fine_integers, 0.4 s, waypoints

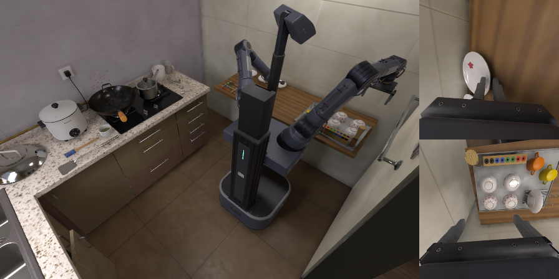R 463 -385 1017, 17 0 -98, 2 100 1, 110. L 587 277 761, 68 4 -73, -73 -4 -68, 16. Base. Camera -914 -439 1782, 49 50 -72, 69 -73 -3
46292,-38544,101655,286,29677,79,10995,58736,27662,76095,-18277,17274,-6768,1556,0,0,0

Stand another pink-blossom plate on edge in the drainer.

46347,-38531,101645,287,29680,85,10995,58853,27755,75909,-18277,17262,-6769,0,-9,8,-2
